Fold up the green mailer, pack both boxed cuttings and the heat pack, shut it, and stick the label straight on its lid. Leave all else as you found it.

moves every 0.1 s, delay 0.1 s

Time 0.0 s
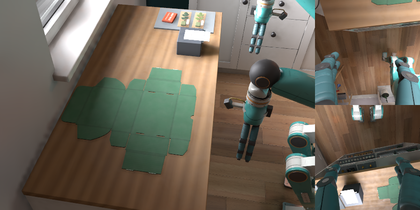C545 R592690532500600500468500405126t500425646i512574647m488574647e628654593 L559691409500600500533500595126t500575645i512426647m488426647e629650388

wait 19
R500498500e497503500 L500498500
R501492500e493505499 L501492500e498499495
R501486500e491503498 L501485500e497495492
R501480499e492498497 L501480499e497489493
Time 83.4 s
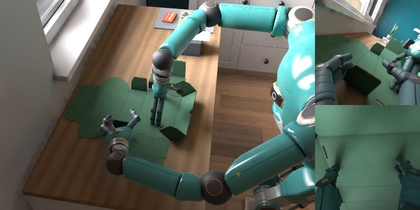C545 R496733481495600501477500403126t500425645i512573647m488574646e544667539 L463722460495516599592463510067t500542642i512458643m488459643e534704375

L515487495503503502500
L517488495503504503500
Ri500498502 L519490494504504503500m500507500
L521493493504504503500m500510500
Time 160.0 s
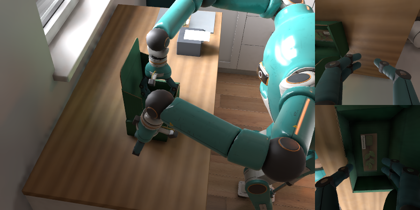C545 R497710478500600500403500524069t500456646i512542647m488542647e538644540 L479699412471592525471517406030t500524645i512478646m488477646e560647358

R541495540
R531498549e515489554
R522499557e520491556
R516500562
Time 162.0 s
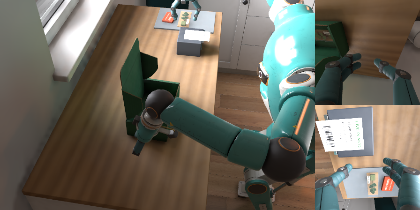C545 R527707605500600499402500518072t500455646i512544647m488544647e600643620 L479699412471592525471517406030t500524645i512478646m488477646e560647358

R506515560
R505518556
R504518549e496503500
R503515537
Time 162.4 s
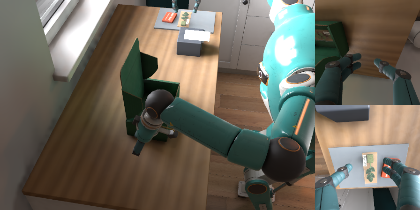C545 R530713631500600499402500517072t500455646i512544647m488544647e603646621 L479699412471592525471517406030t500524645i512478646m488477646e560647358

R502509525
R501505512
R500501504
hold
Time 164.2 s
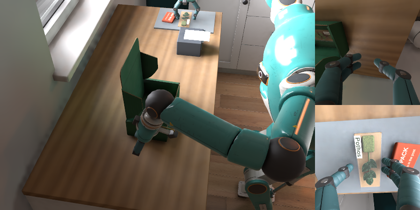C545 R532730643500600500401500517064t500459646i512540647m488540647e600650621 L479699412471592525471517406030t500524645i512478646m488477646e560647358

Rt500505500i500495500m500495500
Rt500505500i500495500m500495500
Rt500505500i500495500m500495500
Rt500502500i500499500m500499500
Rt500506499i500496499m500496499
Rt500509498i500494499m500494499
Rt500510498i500493499m500493499
Rt500510498i500492499m500492499
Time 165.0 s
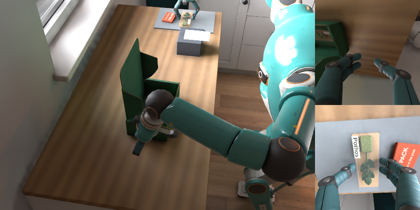C545 R532730643500600500402500517054t500464645i512535647m488535647e600650621 L479699412471592525471517406030t500524645i512478646m488477646e560647358

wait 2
R500487500
R500473499
R499462493
R498456484
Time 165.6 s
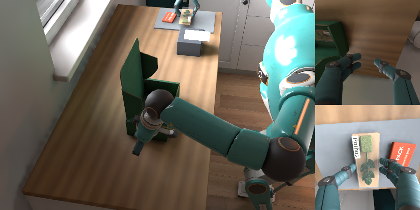C545 R532722643500600500402500517054t500464645i512535647m488535647e602647621 L479699412471592525471517406030t500524645i512478646m488477646e560647358

R497459468500502500500
R496467453500504500500
R495475443500504500500
R494481439500503499500e496492497
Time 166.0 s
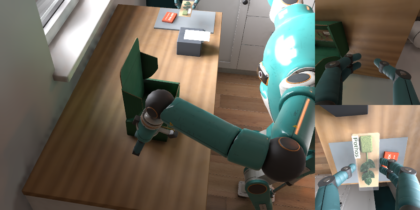C545 R531707630500600500402500520054t500464645i512535647m488535647e605645621 L479699412471593525471517406030t500524645i512478646m488477646e560647358

R493488437500502499500e488493496
R493493435e484493495
R494498435
R494501435
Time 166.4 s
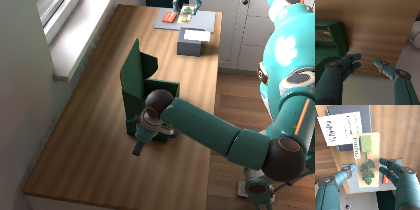C545 R528701599500600501403500523054t500464645i512535647m488535647e598641619 L479699412472593525471517406030t500524645i512478646m488477646e560647358

R493503434
R493503433
R494503434e462493482
R494503434e460490477
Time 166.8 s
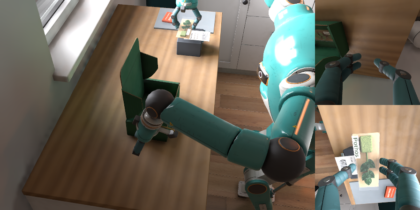C545 R525702570500600501403500523054t500464645i512535647m488535647e583639613 L479699412471593525471517406030t500524645i512478646m488477646e560647358

R493504434
R493505435
R494505435
R493504434e459496459
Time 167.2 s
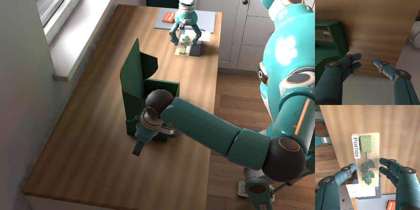C545 R523704542500600501403500523054t500464645i512535647m488535647e564637599 L479699412472593525471517406030t500524645i512478646m488477646e560647358

R491503435e461496453
R489503436e464498449
R486501435499500500500e468499446
R483500436
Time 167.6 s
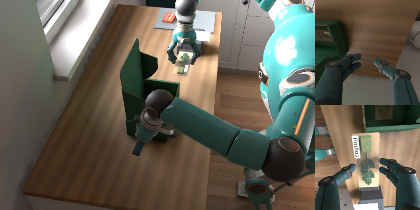C545 R518706513500600501403500523054t500464645i512535647m488535647e548636576 L479699412471593525471517406030t500524645i512478646m488477646e560647358

R480501439
R475501442
R464502451
R455504462e491514446
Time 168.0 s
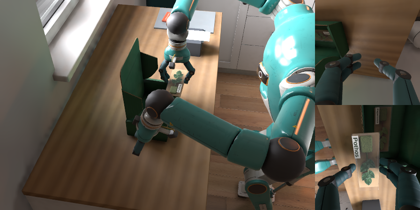C545 R510706490500600501403500523054t500464645i512535647m488535647e541638557 L479699412472593525471517406030t500524645i512478646m488477646e560647358

R458510473e494517453
R468516483e496518465
R481526492
R492534498
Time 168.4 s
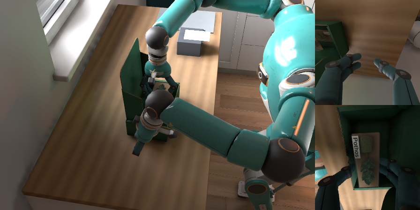C545 R493711476500600501403500523054t500464645i512535647m488535647e538648534 L479699412471592525471517406030t500524645i512478646m488477646e560647358

R498533501
R499526501
R500520500
R500516500
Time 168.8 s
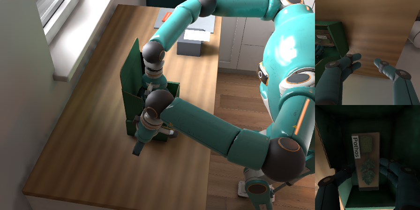C545 R492723476500600500403500523054t500464645i512535647m488535647e537654534 L479699412472593525471517406030t500524645i512478646m488477646e560647358

R500509500
hold
hold
R500498501t500507499i500494499m500494499
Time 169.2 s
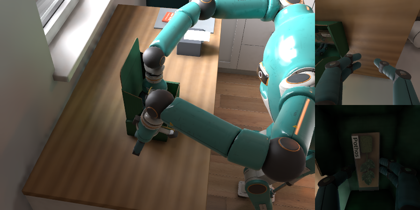C545 R492727476500600500403499523054t500464645i512535647m488535647e536656534 L479699412471592525471517406030t500524645i512478646m488477646e560647358

R500493501t500502500i500498500m500498500
R501482500t500499500i500501500m500501500e502486501
R503470500t500498500i500502500m500502500
R508461502t500497500i500504500m500504500
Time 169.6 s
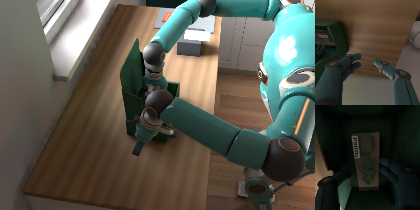C545 R492722476500600500403499523056t500463646i512536647m488536647e537654534 L479699412472593525471517406030t500524645i512478646m488477646e560647358

R516460506t500496500i500505500m500505500
R530470514t500493500i500507500m500507500
R543484524e507476544
R543493535e510480550
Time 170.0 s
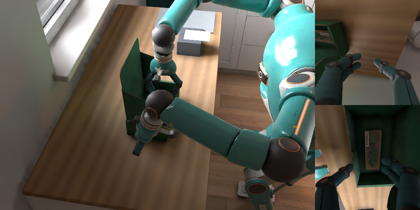C545 R502708480499600500403499523068t500457646i512542647m488542647e538643542 L479699412472592525471517406030t500524645i512478646m488477646e560647358

R536496544e513486554
R527499552e516492555
R519499558e520495556
R513502563500501499500e524500556
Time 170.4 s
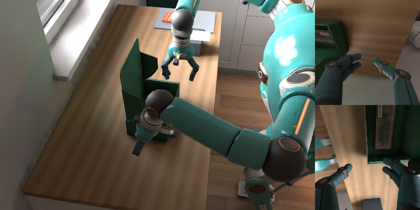C545 R516706500499600500403499523072t500455646i512544647m488544647e544636565 L479699412472592525471517406030t500524645i512478646m488477646e560647358

R508500563e527502552
R504501563501501499500e530502548
R499500562501501499500
R497500563500502499500
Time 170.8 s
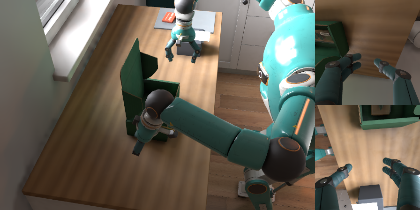C545 R519706528500600500403500525072t500455646i512544647m488544647e555636589 L479699412471592525471517406030t500524645i512478646m488477646e560647358

R496500564500502500500
R496500563e532505529
R496500562501502500500e531503524
R496500562e530503521
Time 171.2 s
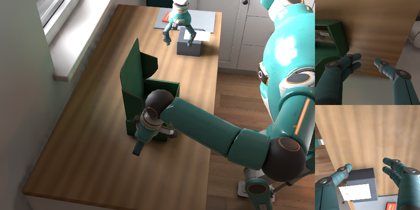C545 R517706559500600499404500528072t500455646i512544647m488544647e573640607 L479699412471592525471517406030t500524645i512478646m488477646e560647358

R496500563501502500500e527505518
R496500563e524506515
R496500563500502500500e521505512
R496500563e518503509
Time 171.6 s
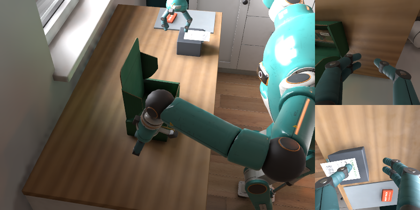C545 R515706583500600500404500529072t500455646i512544647m488544647e582641613 L479699412471592525471517406030t500524645i512478646m488477646e560647358

R496501563501501500500
R497504562501502500500
R496507561
R496511560
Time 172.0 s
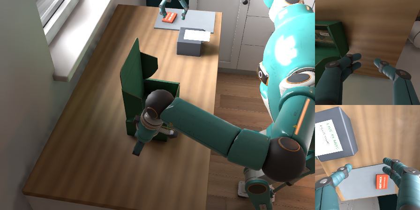C545 R514707610500600499405500532072t500455646i512544647m488544647e587643616 L479699412471592525471517406030t500524645i512478646m488477646e560647358

R496515559
R496518555e489510497
R497518549e485509495
R497513538
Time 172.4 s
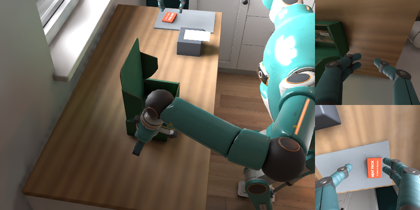C545 R512714635501600499405501532072t500455646i512544647m488544647e584648616 L479699412471593525471517406030t500524645i512478646m488477646e560647358

R498509527
R499505515
hold
hold
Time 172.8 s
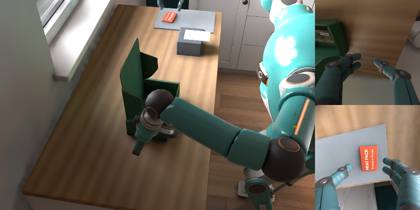C545 R511717645500600500405500532072t500455646i512544647m488544647e579652614 L479699412471592525471517406030t500524645i512478646m488477646e560647358

hold
R500508500
R500517501t500501500i500499500m500499500
R500520501
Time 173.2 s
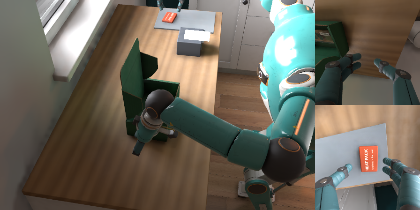C545 R511720645500600500405500532072t500455646i512544647m488544647e579652614 L479699412471592525471517406030t500524645i512478646m488477646e560647358

R499520501
R499519501
R500517501
R500510500500501500500
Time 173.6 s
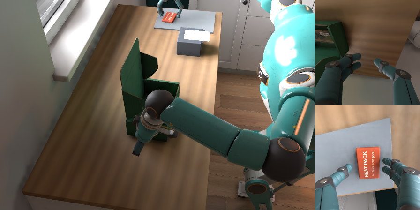C545 R511728646500600500405500532071t500456646i512543647m488543647e577656614 L479699412471592525471517406030t500524645i512478646m488477646e560647358

hold
R500500500
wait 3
Rt500505500i500495500m500495500
hold
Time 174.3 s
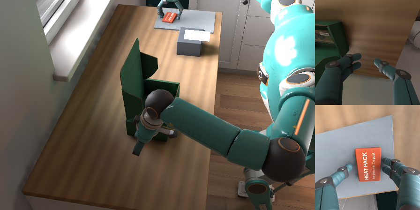C545 R511730646500600500406500533068t500457646i512542647m488542647e577657614 L479699412471592525471517406030t500524645i512478646m488477646e560647358

Rt500505500i500495500m500495500
Rt500505500i500495500m500495500
Rt500505500i500495500m500495500
Rt500505500i500495500m500495500
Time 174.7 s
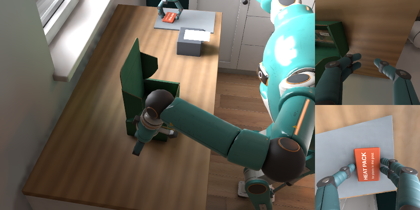C545 R511730646500600500406500533058t500462646i512537647m488537647e577657614 L479699412471592525471517406030t500524645i512478646m488477646e560647358

Rt500500499i500499500m500499500
Rt500503499i500498499m500498499
Rt500507499i500495499m500495499
Rt500510499i500493499m500493499
hold
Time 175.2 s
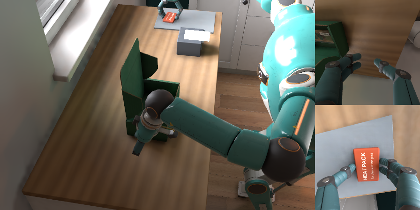C545 R511730646500600500406500533055t500463645i512535646m488535646e577657614 L479699412471592525471517406030t500524645i512478646m488477646e560647358

Rt500510498i500493499m500493499
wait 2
R500488500t500509499
R500474499
R500462493
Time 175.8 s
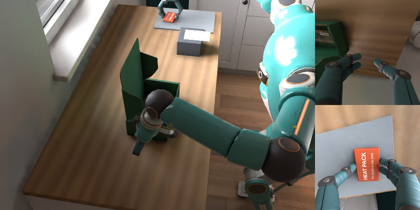C545 R511728646500600500406500533053t500465645i512535646m488535646e578657614 L479699412472593525471517406030t500524645i512478646m488477646e560647358

R501456485500499500500e512478501
R502459470500497500500e515477503
R504467455500495500500e518479504
R504475445500494500500e517483503
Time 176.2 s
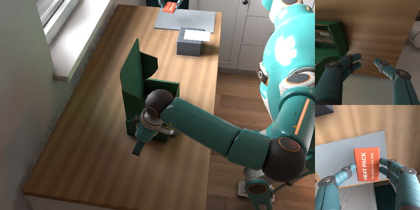C545 R512709636500600500405500530053t500465646i512535646m488535646e585646616 L479699412471593525471517406030t500524645i512478646m488477646e560647358

R505480440499495500500
R505486438499497499500
R504492437
R504498435
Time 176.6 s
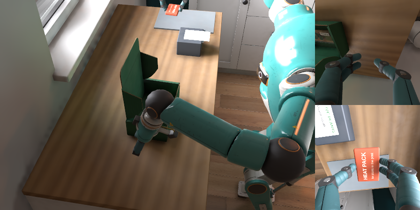C545 R514702613500600500403500524053t500465646i512535646m488535646e588643616 L479699412472592525471517406030t500524645i512478646m488477646e560647358

R504500435499499500500e490493494
R504502435
R504503435
R505504434
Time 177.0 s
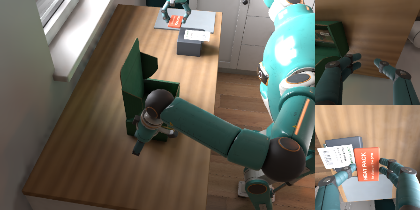C545 R516702581500600500403500523053t500465646i512535646m488535646e582640613 L479699412471593525471517406030t500524645i512478646m488477646e560647358

R505503435e473494483
R504503436e470491478
R504504436
R505504435
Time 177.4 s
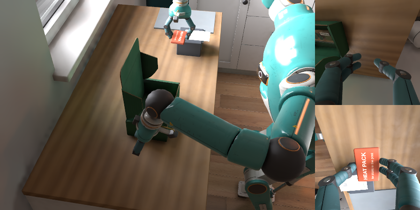C545 R518703557500600500403500523053t500465646i512535646m488535646e573638606 L479699412471593525471517406030t500524645i512478646m488477646e560647358

R504504435
R502504435
R498503436e466495455
R493502436e468495450
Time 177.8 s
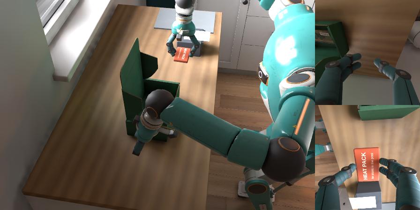C545 R520705525500600500403500523053t500465646i512535646m488535646e554636586 L479699412472593525471517406030t500524645i512478646m488477646e560647358

R488501437e470500446
R484500438e474503444
R480500440500500500500e478505441
R472501447e483509444
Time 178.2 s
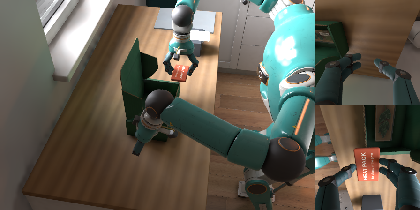C545 R514706497500600500403500523053t500465646i512535646m488535646e542637561 L479699412472593525471517406030t500524645i512478646m488477646e560647358

R463502455e487513445
R457505465499500500500e491516449
R457510474
R469519485
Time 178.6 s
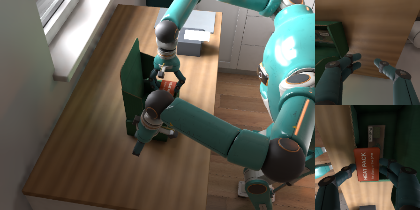C545 R498707479501600500403501524053t500465646i512535646m488535646e538644538 L479699412471593525471517406030t500524645i512478646m488477646e560647358

R485528495
R494528500
R498524501
R499519501
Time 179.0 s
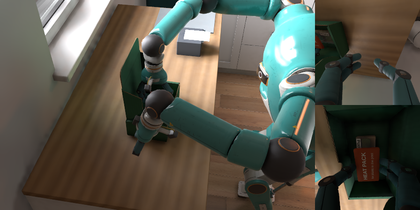C545 R492717476501600500403501523053t500465646i512535646m488535646e537650534 L479699412471593525471517406030t500524645i512478646m488477646e560647358

R500515500
R500509500
hold
hold
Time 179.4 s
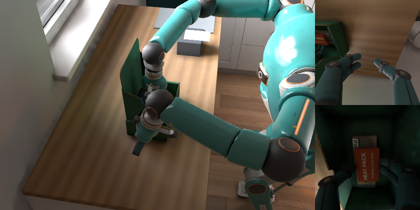C545 R492723476500600500403500523053t500465646i512535646m488535646e537654534 L479699412471592525471517406030t500524645i512478646m488477646e560647358

R500498500t500507499i500495500m500494500 Lt500505500i500495500m500495500
R501493500t500502500i500498500m500498500 Lt500508500i500492500m500492500
R501481500t500499500i500501500m500501500
R503471500t500498500i500502500m500502500e504481504
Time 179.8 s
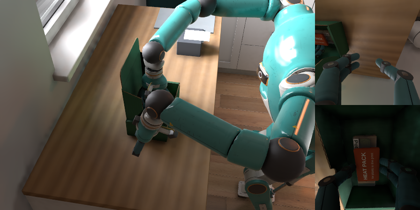C545 R492721476500600500403500523054t500464646i512535647m488535647e537653534 L479699412472593525471517406041t500529645i512472647m488472646e560647358

R512467503500496500500t500497500i500503500m500503500e503476511 Lt500501500
R522470508500492500500t500496500i500504500m500504500e504474520 L501499501500501500500
R532478513500486500500i500503500m500503500e504479530 L508492505498506500500
R539486516500481500500e505483534 L516484510495512499500
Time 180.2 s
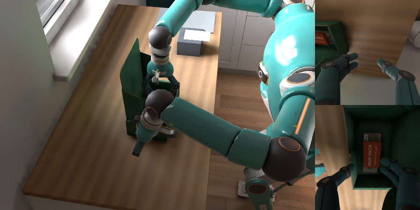C545 R501707479499600500401500512062t500460646i512539647m488539647e539642543 L480697413472593525467516407045t500532645i512470646m488470646e561646358

R534492518503476501500 L524475514492518499500
R522492518505472504500 L529467518491522499500
R512496518507469505500 L531466520490525498500
R506497518508468505500 L530468521491523498500
